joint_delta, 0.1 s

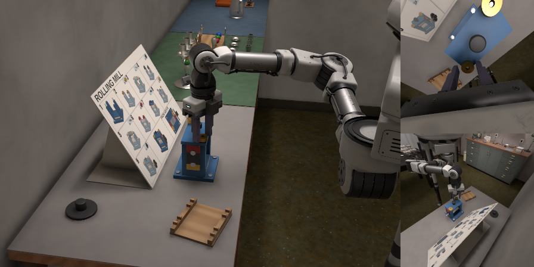R joints 71 104 -78 107 -73 98 57, 685 -120 152, 0 0 -100, -31 -95 0, 40. Torso joints 605. Base. Camera 227 910 788, 36 -79 -49, -91 -42 1

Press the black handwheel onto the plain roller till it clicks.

R503510517496509505496500 B500500500
